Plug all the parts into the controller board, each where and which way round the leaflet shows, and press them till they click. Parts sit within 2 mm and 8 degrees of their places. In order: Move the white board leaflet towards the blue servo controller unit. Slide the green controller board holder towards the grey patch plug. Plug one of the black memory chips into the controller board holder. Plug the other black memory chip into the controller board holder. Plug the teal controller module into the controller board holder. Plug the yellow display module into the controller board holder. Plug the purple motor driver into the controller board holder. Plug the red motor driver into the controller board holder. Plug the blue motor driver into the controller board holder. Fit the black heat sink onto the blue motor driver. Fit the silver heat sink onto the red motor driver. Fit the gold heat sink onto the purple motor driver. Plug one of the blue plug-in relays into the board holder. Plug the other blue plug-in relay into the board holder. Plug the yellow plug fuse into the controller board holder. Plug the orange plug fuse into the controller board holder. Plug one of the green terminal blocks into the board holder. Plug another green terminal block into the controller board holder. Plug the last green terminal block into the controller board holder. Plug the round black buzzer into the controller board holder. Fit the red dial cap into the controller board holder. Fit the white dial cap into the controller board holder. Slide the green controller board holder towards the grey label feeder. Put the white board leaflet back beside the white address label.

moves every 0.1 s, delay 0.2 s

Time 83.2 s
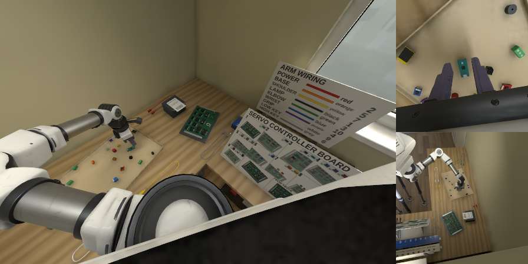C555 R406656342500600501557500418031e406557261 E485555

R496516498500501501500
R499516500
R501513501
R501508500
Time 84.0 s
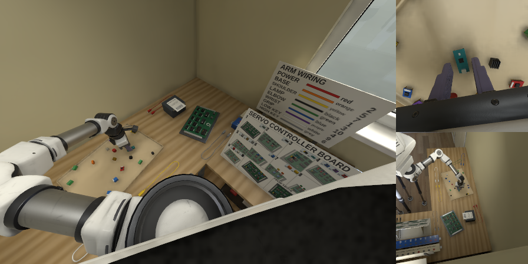C555 R401665339500600501554501416031e404562259 E485555

R500510500499500500500
R500511500
R500507501
R500504500
hold
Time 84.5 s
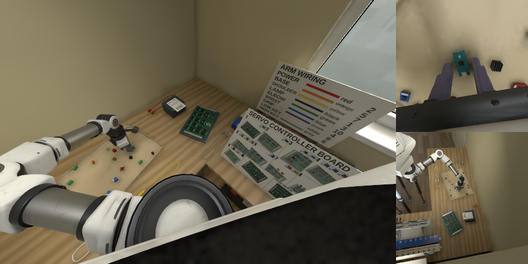C555 R401668339500600500554500416031e404565261 E485555

hold
R500500500500499500469
hold
hold
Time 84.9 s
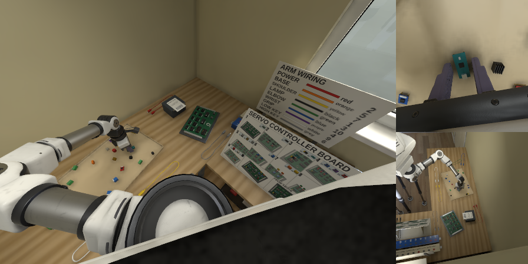C555 R401669339500600500554500416031e404565261 E485555

hold
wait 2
R500499500
R500497500
R500494500
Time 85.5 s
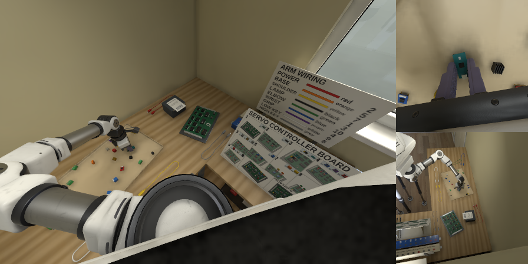C555 R401669339500600500555500416018e404565261 E485555

R500491500
R500489500
R500490500
R500492500
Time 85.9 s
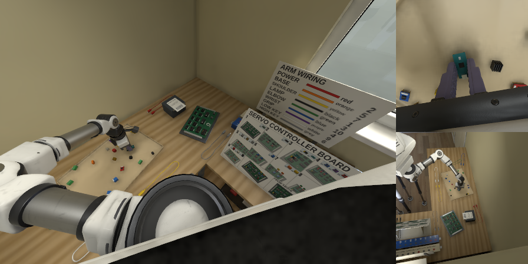C555 R401666339499600500555500416018e404563260 E485555

hold
hold
hold
hold
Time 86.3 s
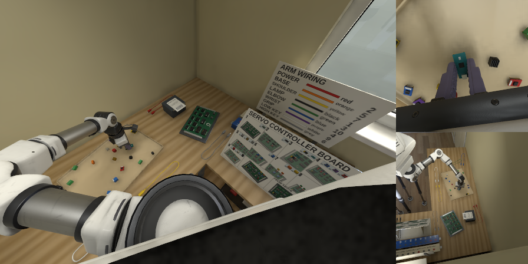C555 R401664339500600500555500416018e405561260 E485555

hold
R499500500
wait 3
R505495501
R512491504500498500500
R524486508500496500500
R537486511500494499500
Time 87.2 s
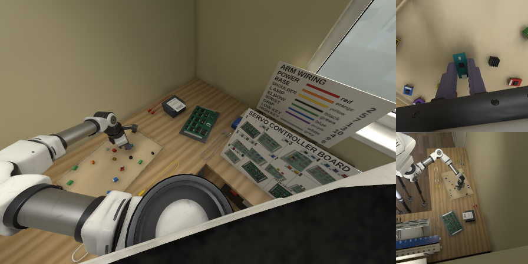C555 R401663339500600500555500416018e405561260 E485555

R550489516500492500500
R560494519500491500500
R566498521500490500500
R568500521500489500500
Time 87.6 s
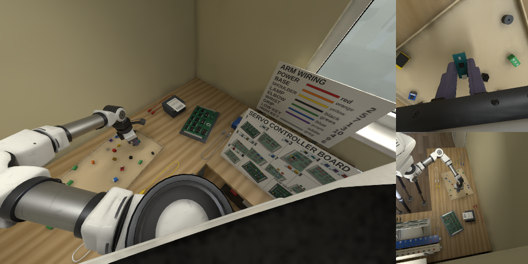C555 R418658345500600500563501422018e407555268 E485555

R569500522500488499500
R569500522500489499500
R568500522500489500500
R569500521500489500500
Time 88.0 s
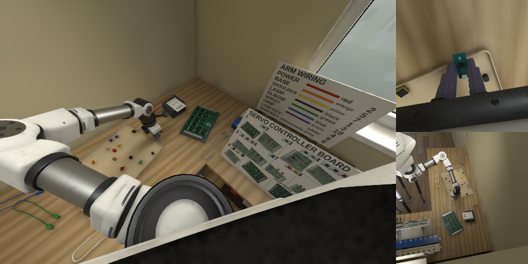C555 R446657353500600500574500433018e413555284 E485555

R569500521501488500500
R567500522501489500500
R562500521500490500500
R556500518500491500500
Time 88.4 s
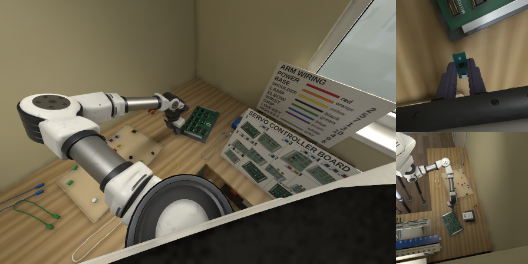C555 R471658361500600500583500444018e421556299 E485555

R544500513500493499500
R532500510501495500500
R518503506501497500500
R508505503500498500500
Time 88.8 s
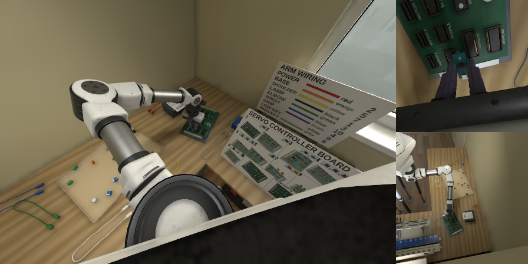C555 R494658368500600500589500455018e434558313 E485555

R502506501
R500505500
R500503500
hold
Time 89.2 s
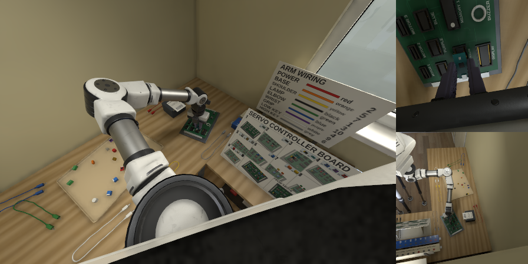C555 R499659370500600500591500458018e437560317 E485555

hold
hold
R500502501501500500500
R500504501
R500505500
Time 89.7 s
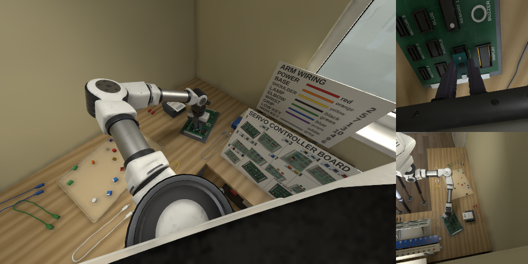C555 R499660370500600501591500458018e437560317 E485555

R500505500
R500506500
R500506500
R500506500
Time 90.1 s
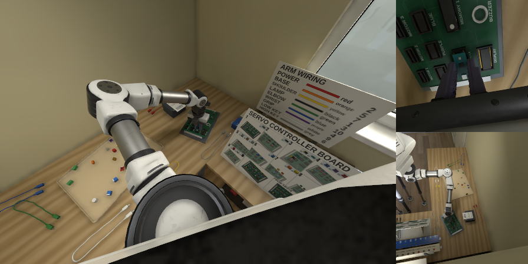C555 R499662370500600501591500458018e438562317 E485555

R500508500
R500510500
R499511500
hold
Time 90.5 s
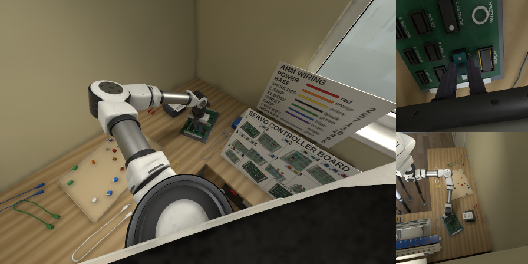C555 R499663371500600501591501458018e438563318 E485555

hold
hold
R500503500
R500499499
R500498499
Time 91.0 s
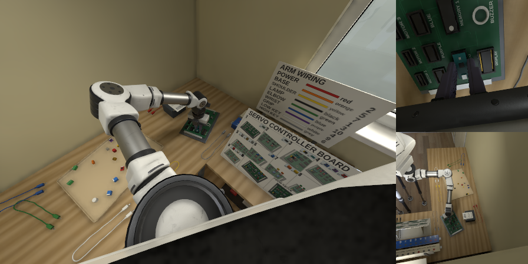C555 R499664371500600501591500458018e438563318 E485555

hold
hold
R500498500500500500515
R500498500500500500507
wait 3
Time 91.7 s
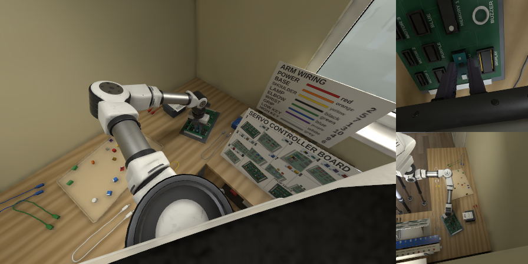C555 R499664370500600501591500458018e438562318 E485555

hold
R499498500
R498493499
R493488499
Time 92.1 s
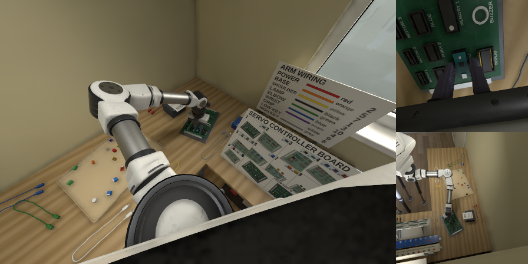C555 R499663370500600501591500458025e438562318 E485555

R484485500
R470486500500500500525
R457491499
R444497499500499500500
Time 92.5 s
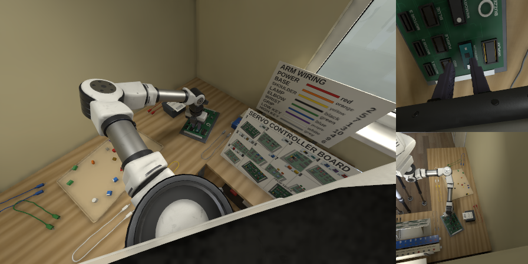C555 R492657370500600501591500458025e434558313 E485555

R434499499
R429500499499499500500
R427500499499499500500
R427501499500499500500
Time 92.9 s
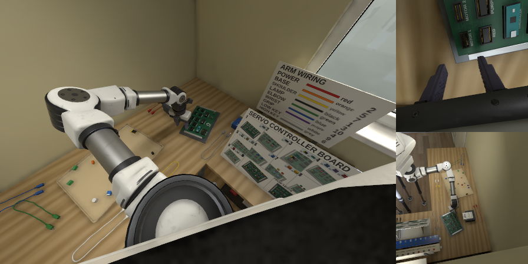C555 R467656370500600501591500459050e423557301 E485555

R427501498500499500500
R427500498500499500500
R427500499
R428500499500499501500
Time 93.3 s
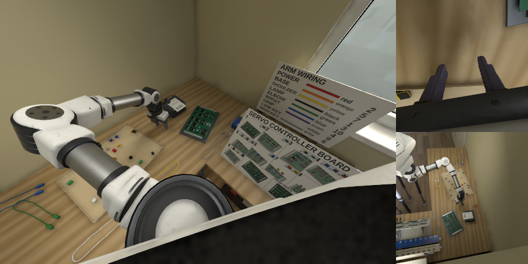C555 R437657369501600501592500460050e415560290 E485555

R430500500500499501500
R437501499
R447501499500499500500
R461503499
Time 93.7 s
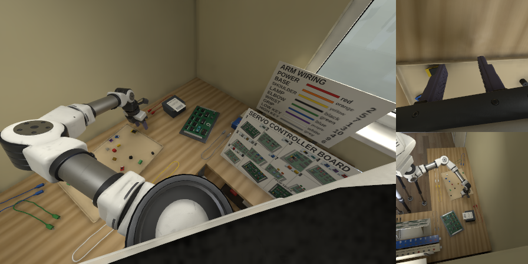C555 R412657369500600501592500461050e412563285 E485555

R475508500
R487513500
R495516500
R499515501
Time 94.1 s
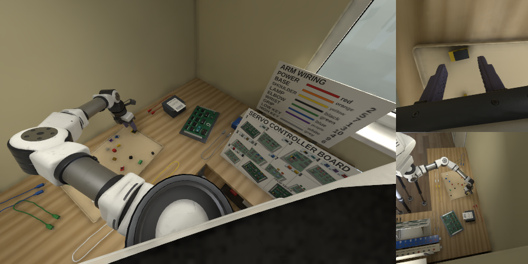C555 R397660368501600500592499462050e411569285 E485555

R500512501
R500508500
hold
R500501500
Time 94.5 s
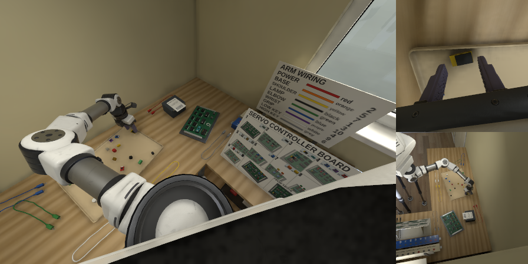C555 R396665368500600500592500462050e411572285 E485555

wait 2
R501501501500500501495
R502502503
R502506503
R501509501
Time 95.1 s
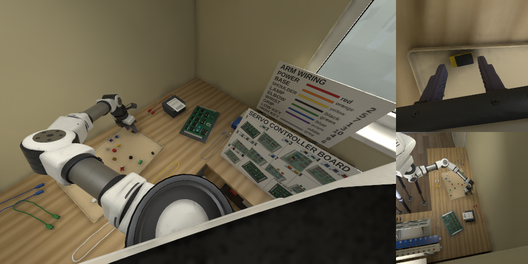C555 R396665369500600501592500462050e411572286 E485555

R500510500
R500507500
hold
R500501500
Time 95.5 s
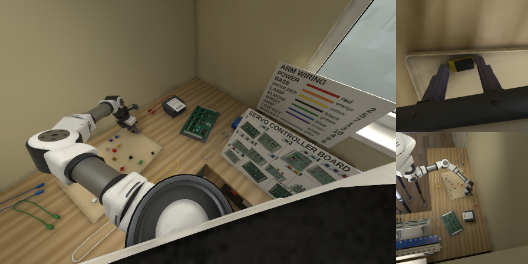C555 R397668369499600500592501462045e412575287 E485555

R500500500500499500460
R500500500500499500460
R500500500500500500460
R500500500500500500460
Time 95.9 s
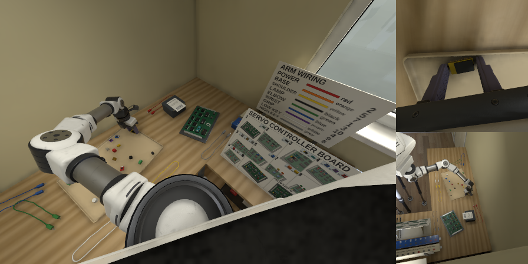C555 R397669369499600500593501462045e412575287 E485555

R500499500
R500497500
R500494500
R500491500
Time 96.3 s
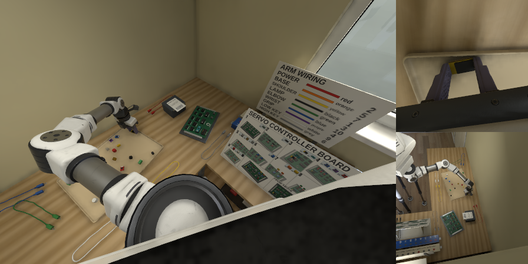C555 R397669369499600500593501462037e412575287 E485555

R500489500
R500490500
R500493500
R500496500
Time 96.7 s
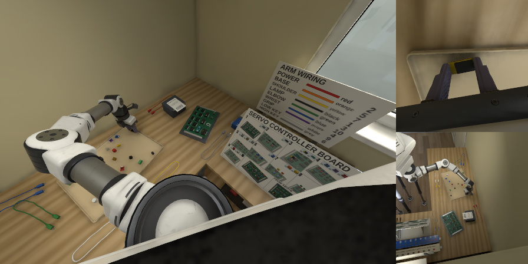C555 R397665369499600501593501463037e411572286 E485555

hold
hold
hold
R505496500500498500500
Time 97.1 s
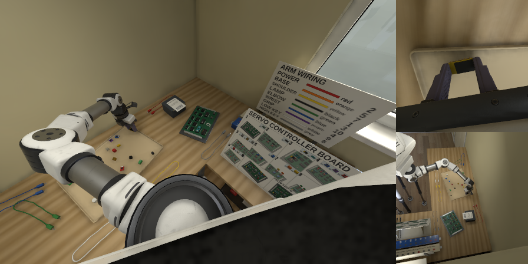C555 R397664369499600501593501463037e411571286 E485555

R512492499500496500500
R523487499500491500500
R534486498500486500500
R548488498500481500500
R559494498500477500500
